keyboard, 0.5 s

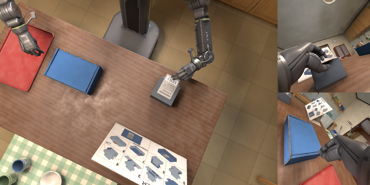R -473 896 313, 8 98 -19, 36 -21 -91, 0, tips 12 38 103, 21 41 105, 4 42 105, -8 35 51, -18 33 46. L 189 971 209, -80 44 -42, 25 87 43, 22, tips 13 -22 105, 19 -56 106, 5 -56 105, -8 -34 55, -18 -33 50. Base. Camera 1047, 1 99 13, 100 -1 0

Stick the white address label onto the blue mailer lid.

L> a3 s5 x3 thumb 0 -3 0 index 0 4 0 middle 0 2 0
